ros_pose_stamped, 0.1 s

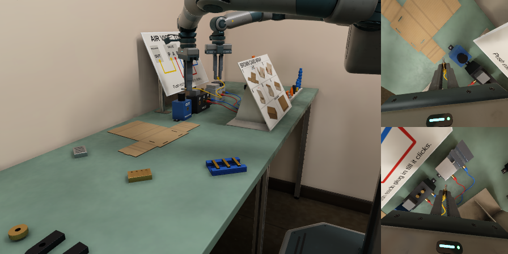R 705 -165 155, 0 1 -100, -79 -62 -1, 12. L 705 144 156, 0 1 -100, 75 -66 -1, 12. Base. Camera 121 1170 392, 46 -82 -33, -87 -49 -2
right_pose: {position: {x: 0.7050, y: -0.1646, z: 0.1548}, orientation: {x: -0.900, y: 0.437, z: 0.003, w: 0.005}}
right_gripper: {position: 0.0125}
left_pose: {position: {x: 0.7055, y: 0.1439, z: 0.1557}, orientation: {x: -0.912, y: -0.411, z: -0.001, w: 0.005}}
left_gripper: {position: 0.0124}
base: {forward: 0.0000, left: 0.0000, turn_left: 0.000}

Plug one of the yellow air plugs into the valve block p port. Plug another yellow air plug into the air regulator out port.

right_pose: {position: {x: 0.7049, y: -0.1607, z: 0.1555}, orientation: {x: -0.900, y: 0.437, z: 0.002, w: 0.002}}
right_gripper: {position: 0.0004}
left_pose: {position: {x: 0.7054, y: 0.1479, z: 0.1553}, orientation: {x: -0.912, y: -0.411, z: 0.001, w: 0.002}}
left_gripper: {position: 0.0004}
base: {forward: -0.0002, left: 0.0015, turn_left: 0.000}
